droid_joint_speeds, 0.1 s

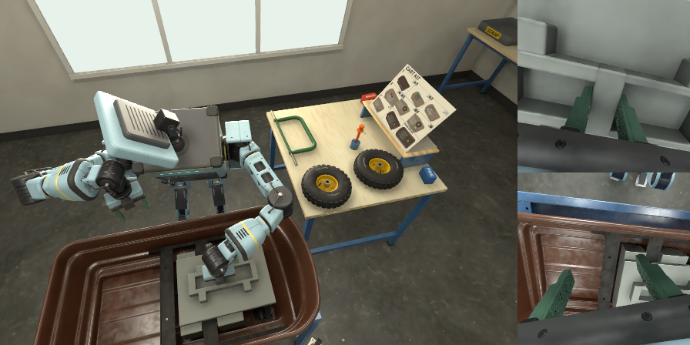R joints 151 40 -79 119 124 -103 60, 365 -151 351, 0 1 -100, -43 90 1, 80. L joints 125 27 -97 87 96 -86 66, 554 129 111, -7 0 -100, -11 99 1, 30. Torso joints 327. Base. Camera 954 226 1227, -63 8 -77, 12 99 0

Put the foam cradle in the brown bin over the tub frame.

[0.00, 0.00, 0.00, 0.00, 0.00, 0.00, 0.01, 0.27, -0.04, 0.01, -0.02, 0.04, -0.07, 0.05, -0.01, 0.82, 0.000, 0.000, 0.000, 0.00]
